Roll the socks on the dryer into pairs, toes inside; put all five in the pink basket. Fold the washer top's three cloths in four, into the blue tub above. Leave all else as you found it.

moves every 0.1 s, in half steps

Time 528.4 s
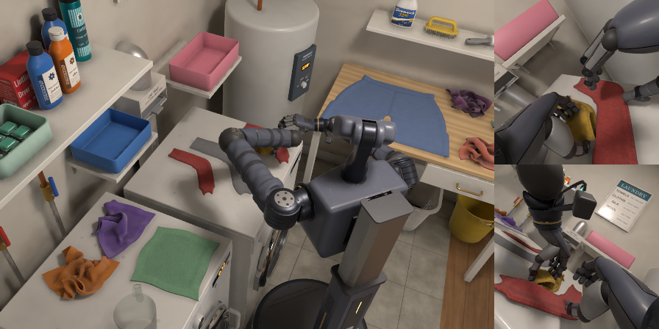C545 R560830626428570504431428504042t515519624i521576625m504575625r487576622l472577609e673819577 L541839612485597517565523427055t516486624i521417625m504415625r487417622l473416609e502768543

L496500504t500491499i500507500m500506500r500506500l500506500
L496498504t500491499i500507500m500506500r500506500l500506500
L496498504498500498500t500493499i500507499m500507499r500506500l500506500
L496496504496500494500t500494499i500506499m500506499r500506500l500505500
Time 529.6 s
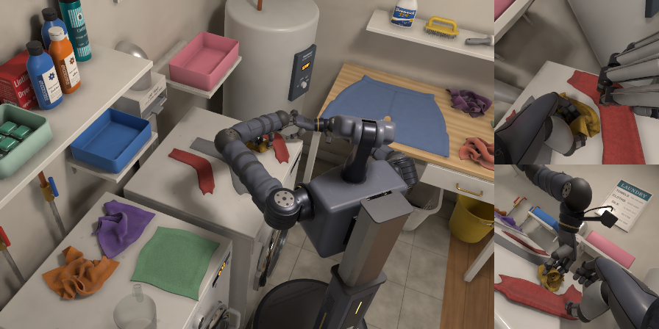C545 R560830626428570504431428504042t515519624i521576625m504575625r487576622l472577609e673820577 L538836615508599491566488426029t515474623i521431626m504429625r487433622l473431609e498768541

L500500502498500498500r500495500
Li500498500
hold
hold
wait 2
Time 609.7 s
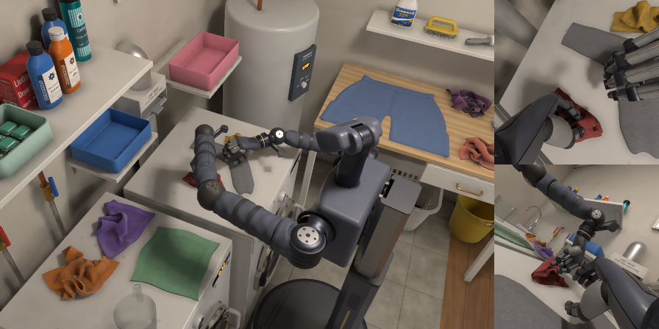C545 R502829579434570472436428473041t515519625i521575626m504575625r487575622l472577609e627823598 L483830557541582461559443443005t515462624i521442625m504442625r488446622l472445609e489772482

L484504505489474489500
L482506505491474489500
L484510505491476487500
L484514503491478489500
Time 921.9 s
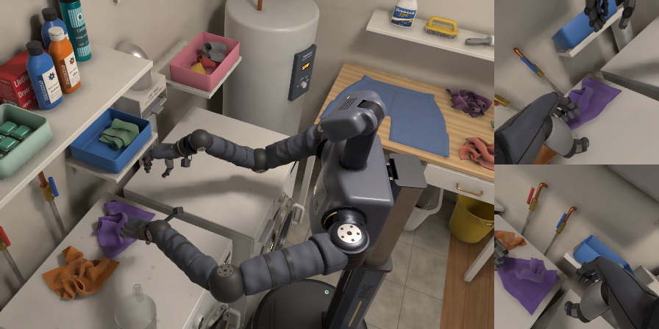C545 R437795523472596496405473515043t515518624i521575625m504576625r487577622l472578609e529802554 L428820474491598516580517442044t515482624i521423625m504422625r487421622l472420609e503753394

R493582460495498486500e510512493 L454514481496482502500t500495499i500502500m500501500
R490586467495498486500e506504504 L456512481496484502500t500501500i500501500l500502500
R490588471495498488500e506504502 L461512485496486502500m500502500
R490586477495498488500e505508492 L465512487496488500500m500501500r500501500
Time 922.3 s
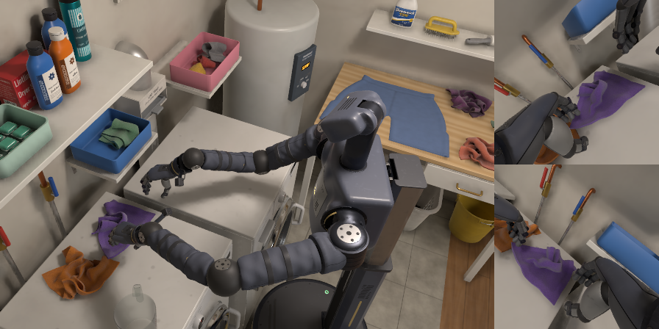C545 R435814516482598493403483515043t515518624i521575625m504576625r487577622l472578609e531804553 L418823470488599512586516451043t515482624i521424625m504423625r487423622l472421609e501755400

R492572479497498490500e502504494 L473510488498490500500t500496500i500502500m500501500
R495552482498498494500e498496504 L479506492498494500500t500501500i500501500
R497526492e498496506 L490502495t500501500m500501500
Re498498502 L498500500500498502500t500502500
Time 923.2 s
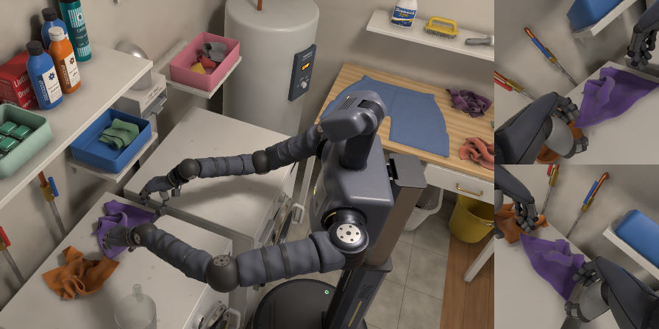C545 R434824513486599491402488514043t515518624i521575625m504576625r487577622l472578609e531804553 L415824468488599510588515455042t515482624i521425625m504425625r487424622l472422609e501756403

R500498498 L502500496 B500500498
R500500494 L501500492 B500500496
R499500490500498500500 L501500490500498500500 B500500493
R497500488 L501500488 B500500489
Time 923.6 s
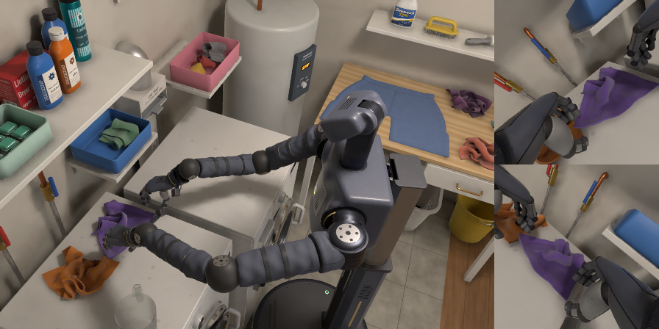C545 R434824514486599491402488515043t515518624i521575625m504576625r487577622l472578609e531804553 L415824469488599510588516454042t515482624i521425625m504425625r487424622l472422609e500756403

R497500484500498500500 L501498482500496500500 B500500486
R496500478500496500500 L500498476500496500500 B500500485
R494500472500494500500 L502500468500496500500 B500500483
R491500465500494500500 L503500460500494500500 B500500481
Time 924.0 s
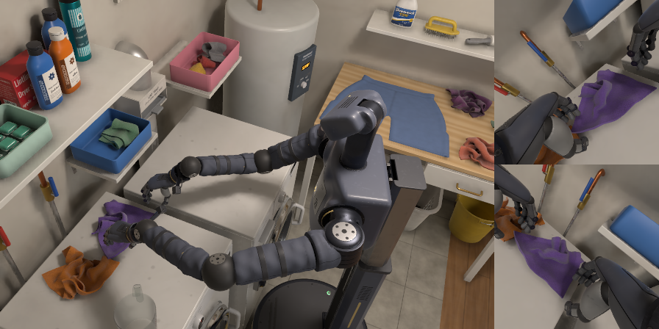C545 R435824517486599492402488516043t515518624i521575625m504576625r487577622l472578609e533803554 L415824472488599511587516453042t515482624i521425625m504425625r487424622l472422609e498756404

R491500461500494500500 L503500456500492500500e506490469 B500500479
R491498459500492500500 L500500452500492500500e508488467 B500500479
R491498455500492500500 L502500450500492500500 B500500478
R488500453500492500500 L502498446500492500500 B500500478
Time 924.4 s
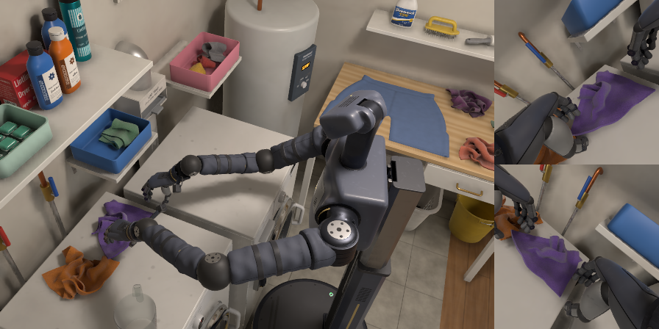C545 R435824518486599492402488517043t515518624i521575625m504576625r487577622l472578609e535802553 L414824474488599511587516452042t515482624i521425625m504425625r487424622l472422609e495754403

R488500449500492500500 L502498446500492500500 B500500478
R488498449500492500500 L502500444500492500500 B500500479
R488500451500490500500 L502500444500492500500 B500500479
R490500453500490500500 L502500446500492500500 B500500481
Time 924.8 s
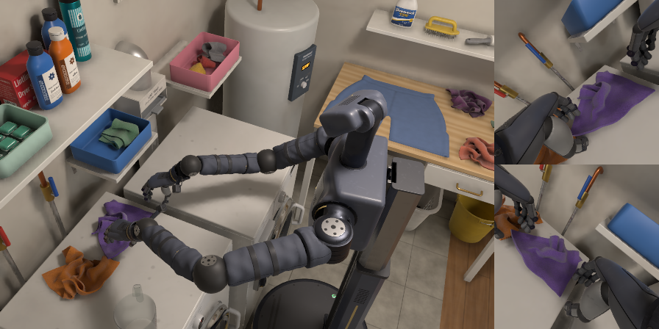C545 R435824518487599492402488517043t515518624i521575625m504576625r487577622l472578609e537800551 L414824474488599511586516452042t515482624i521425625m504425625r487424622l472422609e492754401

R491498455500492502500 L502500450500492498500e512490467 B500500483
R491498457500494502500 L502500452498492500500 B500500485
R491500461500494500500 L503500456500492500500 B500500487
R491500467500494500500 L503502460500494500500 B500500489
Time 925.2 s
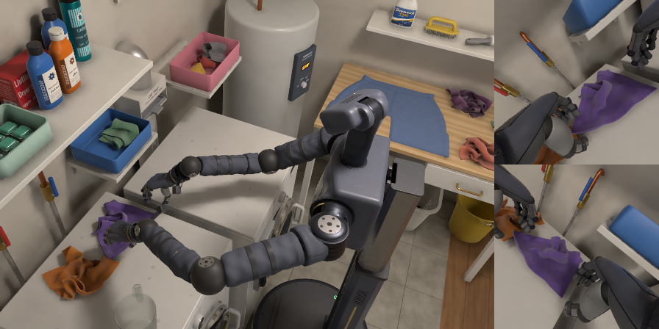C545 R435824517486599492402488516043t515518624i521575625m504576625r487577622l472578609e537797548 L415824472488599511587516453042t515482624i521425625m504425625r487424622l472422609e491752398

R494500470500494500500 L501500466500496500500 B500500492
R494500476 L500500474500496500500 B500500495
R497500480500498500500 L501498480
R497498484500496500500 L501498482500498500500
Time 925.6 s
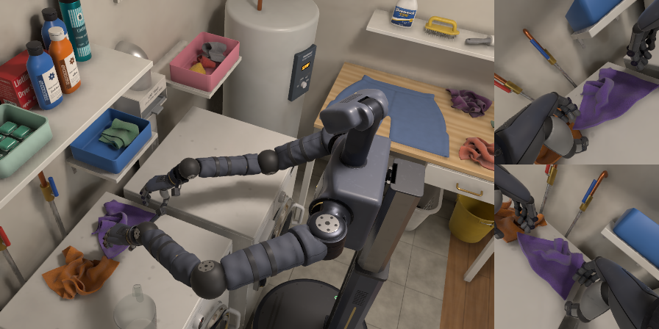C545 R434824514487599492402488515043t515518624i521575625m504576625r487577622l472578609e537796546 L415824469487599510587516454042t515482624i521425625m504425625r487424622l472422609e492753396

R497500488 L501500488500498500500
R500500494 L502500494
hold
hold
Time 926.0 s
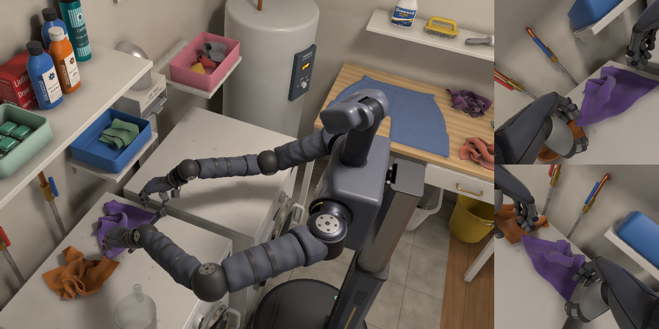C545 R434824512487599492402488514043t515518624i521575625m504576625r487577622l472578609e537796545 L415824467487599510588516455042t515482624i521425625m504425625r487424622l472422609e492752394

hold
hold
R494512502t500503500i500498500m500499500r500499500l500499500e494492506 L486512503498502498500t500497500i500502500m500501500r500501500l500501500
R486526507500500498500t500507499i500496500m500498500r500498500e489484511 L473526508498506494500t500494500i500503500m500502500r500502500l500502500
R481538511500502496500t500502500i500499500m500499500e486478507 L461538513497508492500t500498500i500501500m500501500
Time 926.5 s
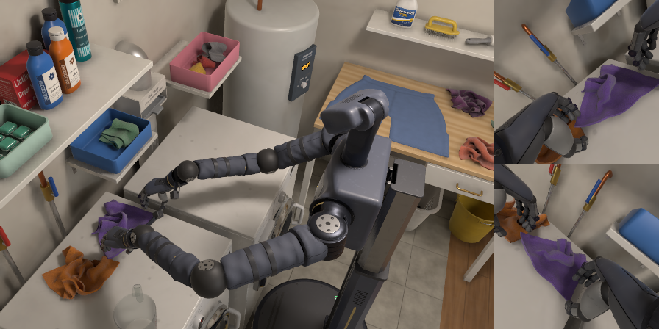C545 R432827513487599492402489513039t515521624i521573625m504575625r487576622l472578609e535794546 L412827467490599509587513453038t515479624i521426625m504425625r487424622l472422609e491753399

R479542512498502496500l500499500e484476503 L453542514495508492500t500495500i500503500m500502500r500502500l500502500
R483540509t500497500m500499500e484480501 L461542511496508494500t500501500i500501500m500501500
R488536507500500498500t500498500e490484499 L475538508498506496500i500501500
R496528502e494490498 L488530503i500499500
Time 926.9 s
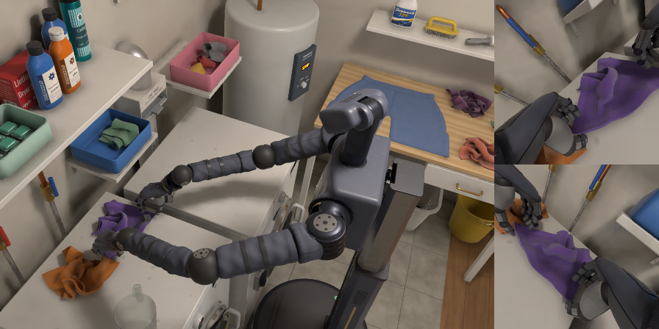C545 R428836515490599491401491514039t515520624i521574625m504574625r487575622l472577609e532789546 L404836470496600507585508448035t515478624i521428625m504427625r487426622l472424609e488761411

R500522500e498496500 L496522500
R500516500e498496502 L500516500t500501500
R500512500t500503500i500498500m500498500r500497500l500497500e498496502 L500514502t500498500i500502500m500502500r500503500l500503500
R498508500t500504500m500499500e498494502 L498508502t500496500m500501500r500506500l500506500
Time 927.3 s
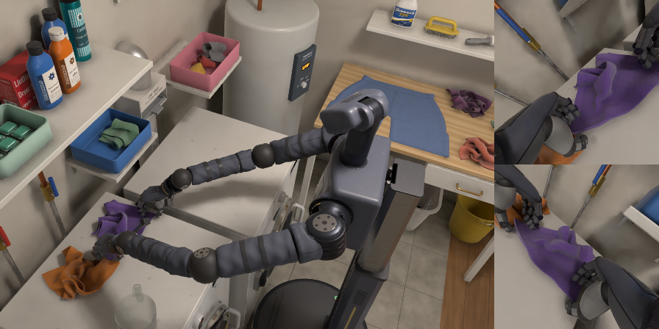C545 R428840515490599491401491515038t515520624i521573625m504573625r487574622l472576609e532788547 L403840470495600507585508448036t515479624i521428625m504427625r487427622l472425609e488764414

R496502500500500502500t500502500i500497500m500497500r500496500l500497500e496492504 L498502502t500497500i500503500m500503500r500504500l500503500
R496500500t500501500i500499500m500499500r500494500l500494500e498492504 L496500502500500502500t500498500m500501500r500505500l501505500
R496500502500500502500t501505499i500496499m500498500e498494504 L496500502t501494499i500504499m500502500
R494500502500500504500t501508499i500496499m500498500r500496500e498494504 L496500502502500502500t501492498i500504499m500502499r500504500l500504500
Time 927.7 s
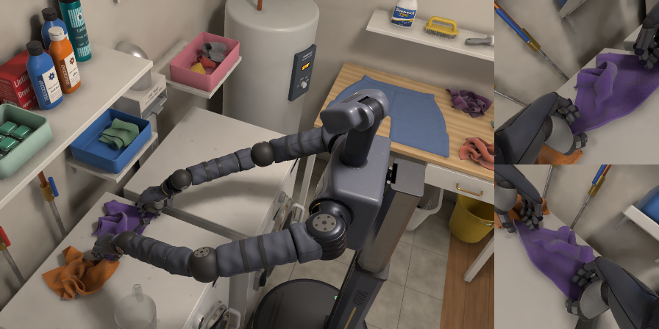C545 R427840515489599491402490514032t515523624i521570625m504571625r487568622l472570609e531787547 L402840471495600507585509448029t515475624i521431625m504430625r487433622l473431609e488765415

R494500502500500504500l500498500e498494504 L496500502502500504500i500504499
R496500500500500504500t500505499i500497500m500498500r500498500l500498500e498494506 L496500502t500496499m500502500l500502500
R496500500500500504500t500504499i500497500m500498500r500498500l500497500e498494506 L496500502502500504500i500502500
R496500500500500504500i500497500m500498500r500497500e498494504 L496500504t500498500r500501500
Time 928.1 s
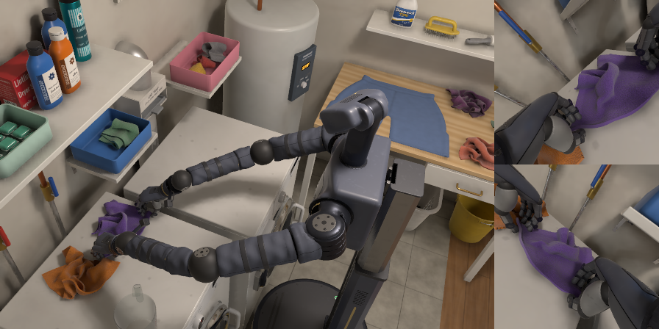C545 R426840515485599492402487514021t516531623i521566625m504568625r487565622l472567609e530785548 L401840471492599509585512448019t516468622i521435624m504432625r487436622l472434609e488766415

R496500500500500504500t500503500m500498500l501498500e498496504 L496500502502500502500m500501500r500502500l500501500
R494498500500500506500i500498500l501498500e498496504 L496500502502500504500t500498500i500502500m500502500l500502500
R496500500500500506500t500502500i500498500m500498500r500498500e498496506 L496500502502500506500r500502500
R496500500500500506500t500502500i500498500m500498500l500498500e498496504 L496498502t500498500i500502500m500502500l500502500
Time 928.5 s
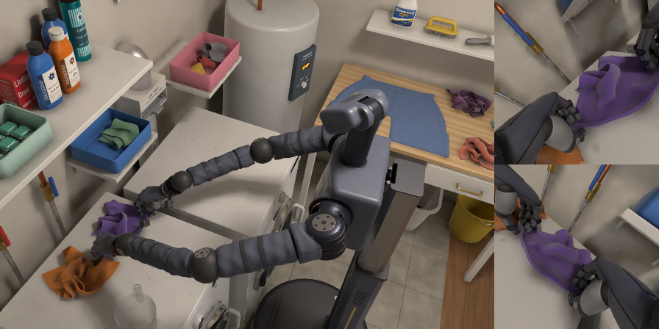C545 R425840515481598492403483514016t516534623i521563624m504566625r487563622l473565609e530784549 L400840472489599511584515448015t516466622i521437624m504434625r487438622l472435609e488766415

R496500500t500502500i500498500m500498500r500498500l500498500e498496502 L498498502502500502500m500502500r500502500l500502500
R498500502500500502500t500502500i500498500m500498500r500498500l500498500e498496502 L498500502t500498500i500502500
Rt500502500i500498500m500498500r500498500l500498500 Lm500502500r500502500l500502500
Rt500502500i500498500m500498500r500498500l500498500 Lt499498500i500502500
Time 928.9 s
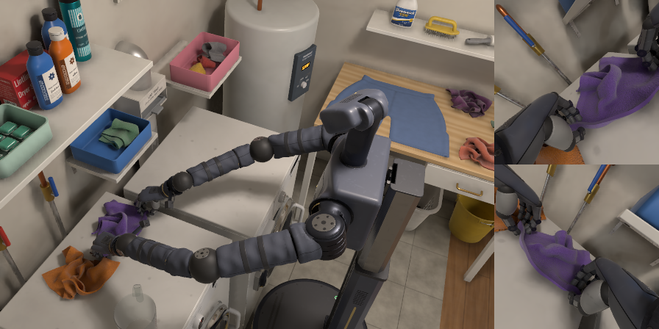C545 R424840515479598492403481514010t516536623i521561625m504563625r488560622l473562609e530784550 L400840472488599512584516448011t516464622i521439624m504437625r487440622l472438609e488767415

Rt500502500i500498500m500498500r500498500l500498500 Lm500502500r500502500l500502500
Rt500503500i500498500m500498500r500498500l500498500 Lt500498500i500502500
Ri500497499r500498500l500498500 Lt500498500m500502500r500502500l500502500
Rt500503499m500498500r500498500l500498500 Lt500498500i500502500
Rt500503499i500496499m500498500r500498500l500498500 Lt500498500m500502500r500502500l500502500
Lt500498500i500502500
Lt500497499m500502499r500502500l500502500
Rm500499500r500499500l500499500 Li500502499
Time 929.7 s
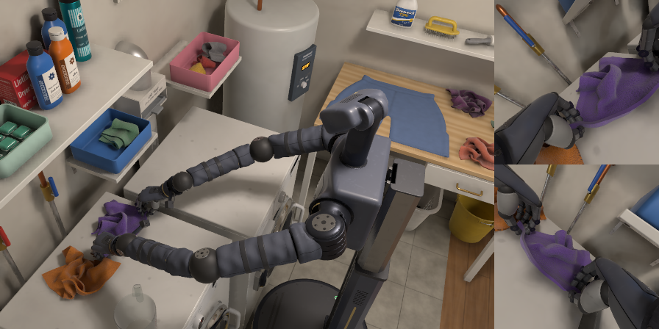C545 R424840515479598492403481514005t516539623i521558624m504559625r488556622l473558609e530784550 L400840472488599512584516448004t516460622i521442625m504440624r487444622l472442609e488767415

Rt500503500 Li500502499m500502500r500502500
Ll500501500
Rt500504499m500499500r500499500l500499500
Ri500496500m500498500r500498500
R502492500l500499500 L502492500
R508474499500502500500t500504499l500499500 L508474499500500502500
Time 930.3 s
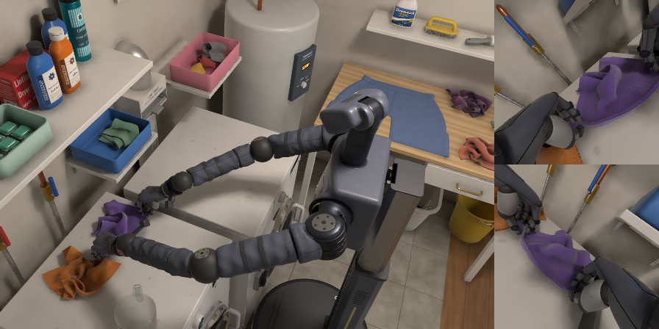C545 R424840515479598492403481514003t516539623i521558625m504558625r488554622l473556609e530784550 L400840472488599512584516449002t516460622i521443624m504441625r487445622l472443609e488766415

R514454501500504502500i499496499m500498500r500499500l500498500 L514452499500502504500t500498500
R522436502500504502500t500505499 L522436496502502504500
R526426504i499495498m500498499r500499500 L528426496502502504500i500502500
R526422502500502500500m500498499r500499500l500499500 L528422496502502504500m500501500l500501500
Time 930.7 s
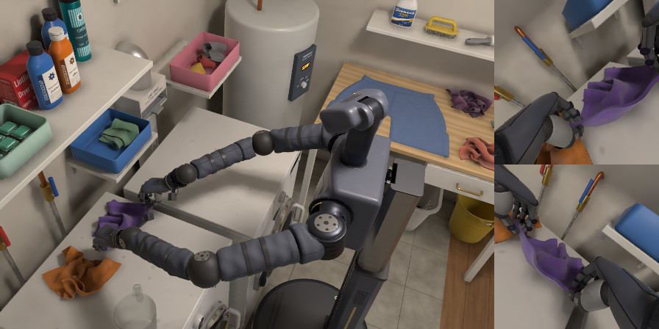C545 R429827516478597493404479517002t516540623i521557626m504557625r488553622l473554609e531782559 L404827471485598513583519448002t516459623i521443624m504442625r487445622l472443609e489756405

R526424502500502500500t500505498e501476536 L528422498i500503500r500501500e511450455
R526424504500502502500e503474538 L530424500504502502500t500497499e513454461
R529424508502500502500e505474536 L532424502i500503499m500501500l500501500e515460461
R531420510500498502500e505474536 L534420503502502502500t500496499m500502500r500501500e515462465
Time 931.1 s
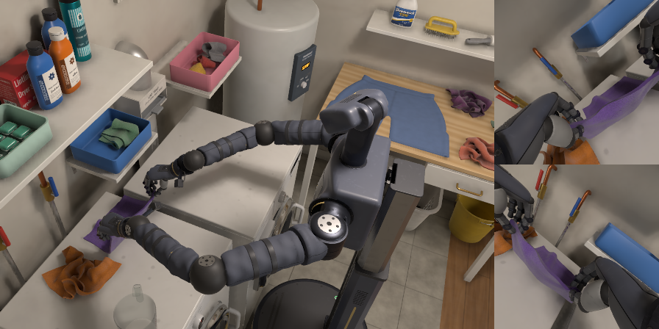C545 R435809517477597494404478518002t516540623i520557625m504557625r488552622l473554609e532777567 L410810471483597515582522447001t516460623i521444625m504443625r487446622l472444609e492746395

R533418512500496502500e505472536 L539416507502504502500
R533418516500496502500e507470536 L541418509504504500500i499503499
R535420517500496502500 L543420511i499504499l501501500
R537426517500496502500 L545426513504502500500r500501500
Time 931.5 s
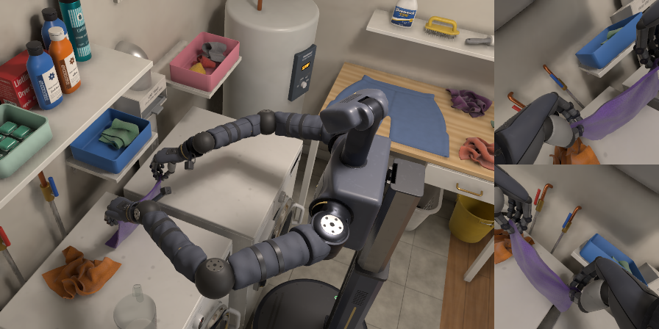C545 R442791520475596493404476515002t516540623i520557625m504557625r488552622l473554609e534771575 L419791473483597518581524446001t515459623i521443625m504444625r487447622l472445609e496738389

R538434519500496502500 L547434515504504500500
R536444521500494502500 L549444514t500496499
R538456525502494502500 L551456518502502500500
R538464531500494502500 L554464522502500502500
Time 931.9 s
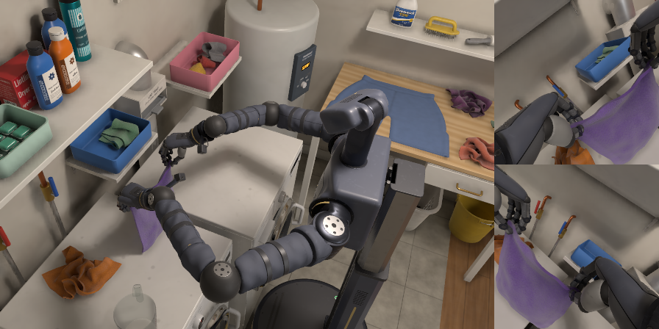C545 R450779525473596493404474511002t516540623i520557625m504557625r488552622l473554609e538767583 L430779477483596520580526445001t515459623i521443625m504444625r487448622l473446609e499734384

R541470535500492502500e531486546 L560470528502498502500i500505499e508482493
R543476541500490500500 L567476533502496500500l500501500
R546478547500488500500 L571478539502494500500t500495499m500502500r500501500
R546480553500488502500 L576480545502492500500m500502499
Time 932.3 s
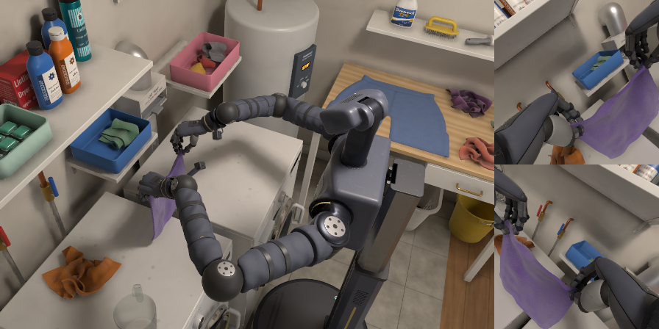C545 R460773534472596491404473504002t516540623i520557625m504557625r488552622l473554609e546765594 L445773484481596521581528448001t515460623i521444625m504444625r487448622l473447609e500731384

R548482557502488502500 L580482548502490500500
R548486559502486500500 L580484552502488500500t501494498i500506498m500502499r500501500l500501500e481478542
R548488559500486500500 L580488554500488500500e478472552
R550490558500486502500 L580490554500490502500e479470562
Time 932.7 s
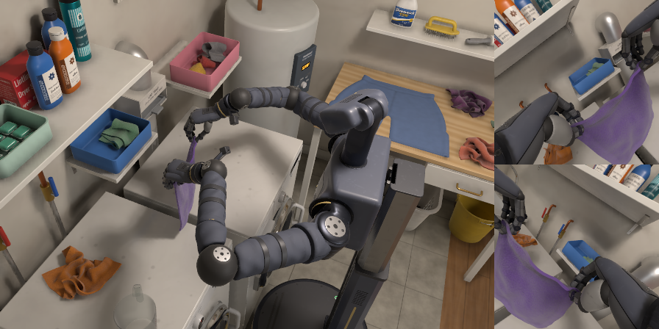C545 R471769547472595489404471494002t516540623i520557625m504557625r488552622l473554609e560764605 L462769495479595521585529456000t516459623i521444626m504445625r487449622l473448609e496726393

R550494558500486502500 L580494554500490502500t500494498e477472572
R550496556500486500500 L580498554500490500500e478472582
R548500557500488500500 L578500554500490500500e481474592
R548502557500488502500 L578502556500490500500e487472601
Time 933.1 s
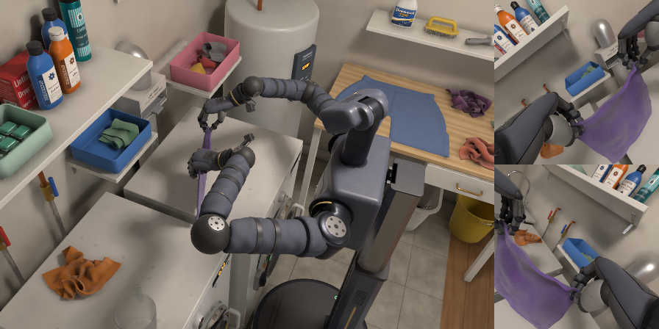C545 R482768559472595487406470484002t516540623i520557625m504556625r488552622l473554609e578762613 L480768507476595520588530463000t515459623i521444626m504445625r487449622l473448609e491720411

R548504557500488500500 L579504558500490500500
R550504556500488500500 L579504558500490500500
R550502556500488502500 L579504558500490500500
R548504557500488500500 L577506558500490500500e519484617
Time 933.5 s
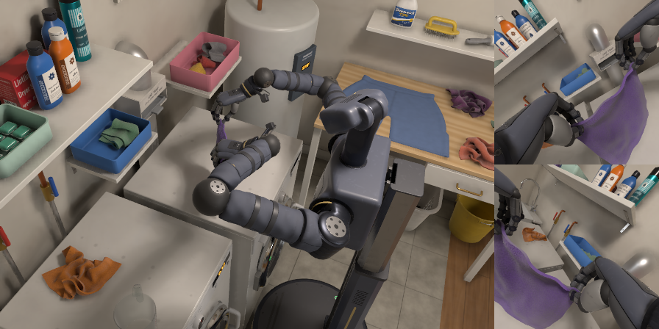C545 R493769572472595485408469476002t516540623i520557625m504556625r488552622l473554609e596759617 L497769520474595518590530470000t515459623i521444626m504445625r487449622l473448609e491716436

R548506557502488500500 L577506558500490500500
R548506555502488500500 L574504557500490500500e540484611
R544504549500490500500 L568504553500490500500e545482597
R535502540500492502500 L555502542500492502500e542486575
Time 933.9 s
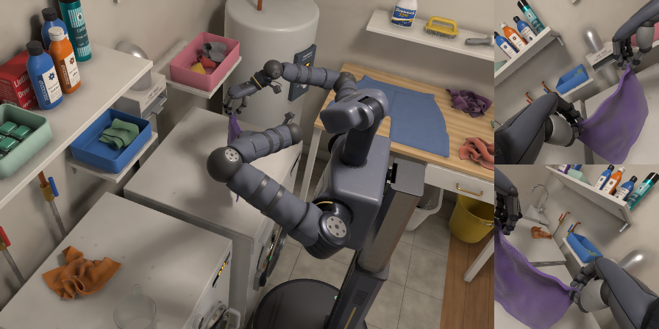C545 R503770584473595483411469468002t516540623i520557625m504556625r488552622l473554609e611754618 L513771533473595516592531477000t515459623i521444626m504445625r487449622l473448609e499713461

R522502526500494500500 L538502525e534486548
R509500509 L515502511e518488521
hold
hold
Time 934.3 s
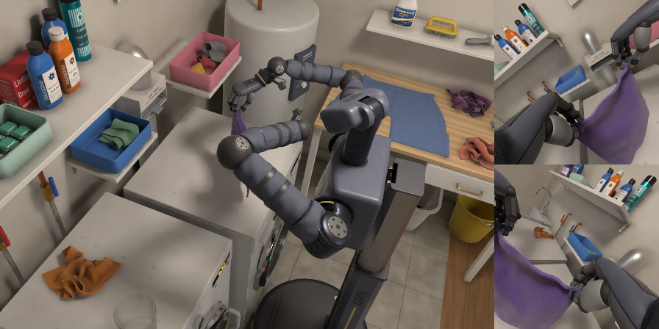C545 R506771588474595482412469465002t516540623i520557625m504556625r488552622l473554609e616751617 L518771537471595515593531479000t515459623i521444626m504445625r487450622l473448609e504710467

hold
hold
L502498500
R500500500
